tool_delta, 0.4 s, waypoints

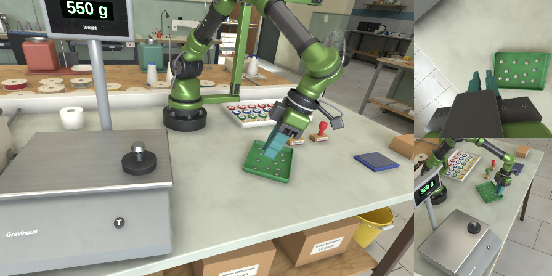R 177 302 500, -30 95 5, 16 0 99, 16. Camera 412, 4 49 87, 100 -7 0

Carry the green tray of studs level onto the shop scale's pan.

R452526525492506523500
